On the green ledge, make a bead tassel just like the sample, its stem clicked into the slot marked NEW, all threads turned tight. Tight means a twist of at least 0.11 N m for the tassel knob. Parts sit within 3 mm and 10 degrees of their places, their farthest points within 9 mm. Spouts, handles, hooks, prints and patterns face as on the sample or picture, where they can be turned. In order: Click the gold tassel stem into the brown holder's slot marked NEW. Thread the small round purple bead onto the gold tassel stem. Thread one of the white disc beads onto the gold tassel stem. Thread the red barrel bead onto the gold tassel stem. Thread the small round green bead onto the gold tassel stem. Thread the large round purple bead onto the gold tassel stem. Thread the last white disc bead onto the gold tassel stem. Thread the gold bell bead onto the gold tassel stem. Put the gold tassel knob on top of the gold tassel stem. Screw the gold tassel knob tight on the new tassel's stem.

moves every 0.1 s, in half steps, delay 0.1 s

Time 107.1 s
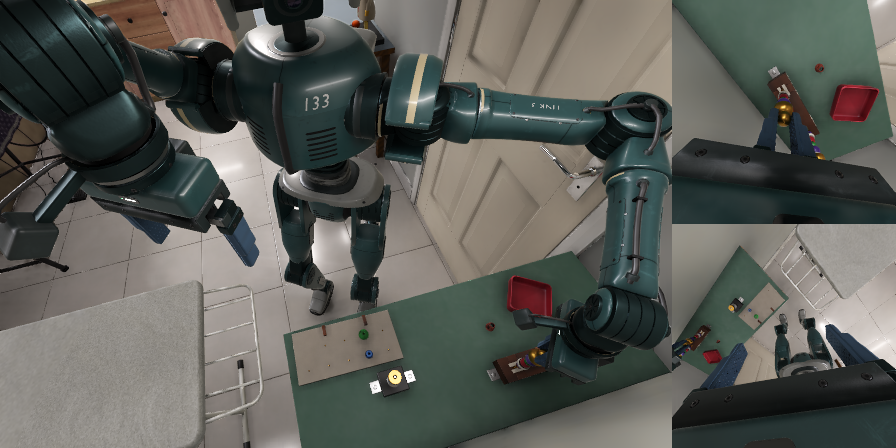C556 R457576293501600500404501529110e405534346 L582659278501600501559499581017e607588346

L501502498501624498500
L501502498499622497500
L501502498499622497500
L501502498499624497500e502504501
L501502498499624497500
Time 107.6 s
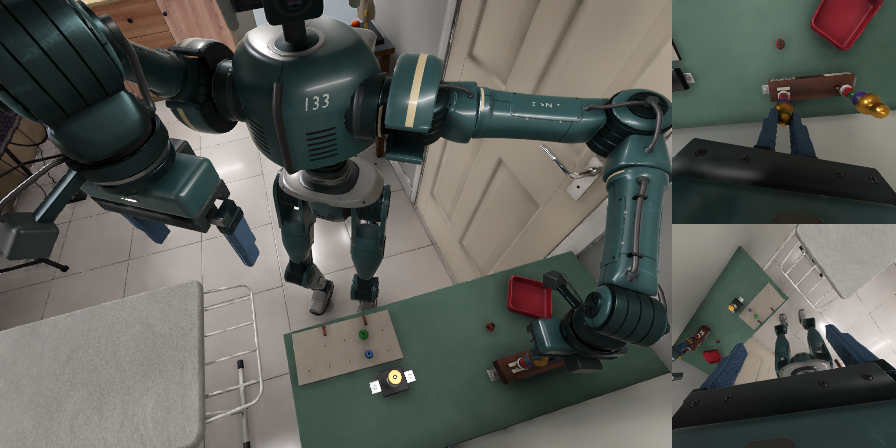C556 R457576293501600500404501529110e405534346 L582659278501600500598499482017e607588346

L501502498499624497500
L499502497499622497500
L499502497497622496500
L499502497497622496500
L499500497498624499500
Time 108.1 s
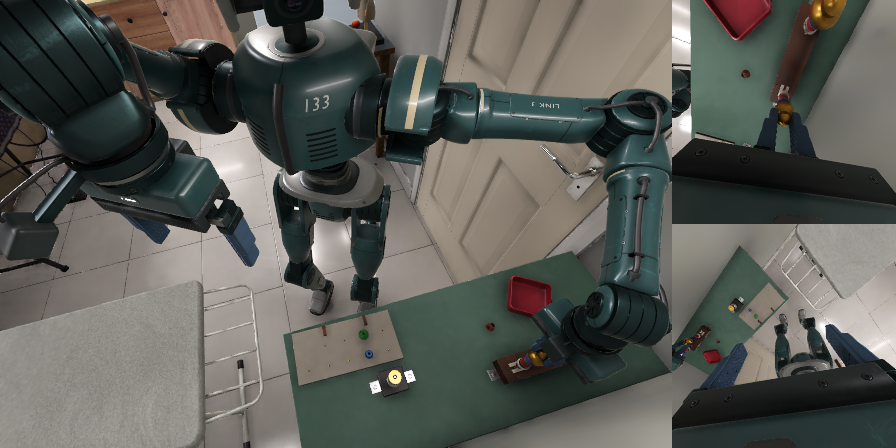C556 R457576292501600500404501529110e405535346 L582659278500600499526499404017e607588347

Re500498500 L499500497498622499500e501506503
L499500497498606499500
L499500497498584499500
L498500499498550499500
hold
